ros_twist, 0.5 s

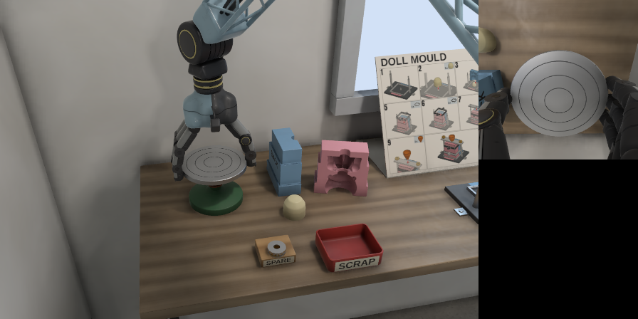R 774 370 107, 0 -1 -100, -8 100 -1, 144, tips 0 -83 177, 30 81 179, 0 84 178, -30 81 179. Camera -65 332 639, 85 -2 -53, -4 -100 -2

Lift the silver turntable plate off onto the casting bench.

twist: {linear: {x: 0.000, y: -0.001, z: 0.052}, angular: {x: 0.00, y: 0.00, z: 0.00}}
gripper: {position: 0.127}
thumb: {thumb_x: 0.000, thumb_y: 0.037, thumb_z: -0.001}
index: {index_x: 0.000, index_y: -0.022, index_z: 0.001}
middle: {middle_x: 0.000, middle_y: -0.027, middle_z: 0.003}
ring: {ring_x: 0.000, ring_y: -0.022, ring_z: 0.001}
